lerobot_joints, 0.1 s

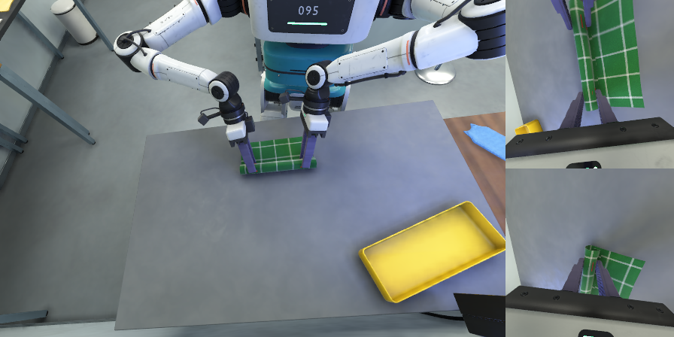R joints 79 51 -90 128 -120 68 -26, 437 -115 30, 37 25 -89, -87 -24 -43, 30. L joints 114 13 -123 129 -116 65 47, 392 48 29, 45 -2 -89, -87 -24 -43, 30. Torso joints 346. Base. Camera 751 37 694, -41 -20 -89, -22 97 -11
{"right_j1.pos": 78.9, "right_j2.pos": 50.6, "right_j3.pos": -90.5, "right_j4.pos": 127.8, "right_j5.pos": -120.4, "right_j6.pos": 68.4, "right_j7.pos": -25.5, "right_grip.pos": 24, "left_j1.pos": 113.8, "left_j2.pos": 12.7, "left_j3.pos": -123.5, "left_j4.pos": 128.6, "left_j5.pos": -115.8, "left_j6.pos": 64.7, "left_j7.pos": 46.5, "left_grip.pos": 24, "t1.pos": 346.4, "forward.pos": 0.0, "left.pos": 0.0, "turn_left.pos": 0.0}

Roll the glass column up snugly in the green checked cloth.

{"right_j1.pos": 76.3, "right_j2.pos": 53.0, "right_j3.pos": -91.4, "right_j4.pos": 132.0, "right_j5.pos": -129.9, "right_j6.pos": 66.1, "right_j7.pos": -21.9, "right_grip.pos": 35, "left_j1.pos": 113.0, "left_j2.pos": 8.7, "left_j3.pos": -124.5, "left_j4.pos": 130.8, "left_j5.pos": -122.0, "left_j6.pos": 70.2, "left_j7.pos": 54.0, "left_grip.pos": 35, "t1.pos": 346.6, "forward.pos": -0.1, "left.pos": 0.0, "turn_left.pos": 0.0}
